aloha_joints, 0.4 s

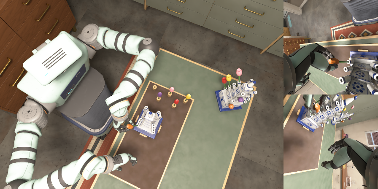R joints 107 81 -66 110 112 -73 12, 552 -191 204, 36 -21 -91, 50 87 0, 41, tips 12 12 105, 18 66 106, 3 66 105. L joints 116 38 -65 99 125 -97 -11, 472 -45 174, 59 20 -78, 38 78 49, 17, tips 13 -24 105, 18 -55 105, 3 -53 105. Torso joints 149. Base. Camera 590 -129 1102, -15 25 -96, 86 52 0
[2.033, 0.663, -1.135, 1.727, 2.174, -1.699, -0.201, 0.22, 0.013, -0.024, 0.105, 0.018, -0.055, 0.105, 0.003, -0.053, 0.105, 1.866, 1.405, -1.147, 1.918, 1.962, -1.277, 0.205, 0.51, 0.012, 0.012, 0.105, 0.018, 0.066, 0.106, 0.003, 0.066, 0.105, 0.149, 0.000, 0.000, 0.000]

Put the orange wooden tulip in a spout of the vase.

[2.033, 0.663, -1.135, 1.727, 2.174, -1.699, -0.201, 0.27, 0.012, -0.021, 0.105, 0.018, -0.057, 0.105, 0.003, -0.055, 0.105, 1.866, 1.405, -1.147, 1.918, 1.962, -1.277, 0.205, 0.51, 0.013, 0.012, 0.105, 0.018, 0.066, 0.106, 0.003, 0.066, 0.105, 0.149, 0.000, 0.000, 0.000]
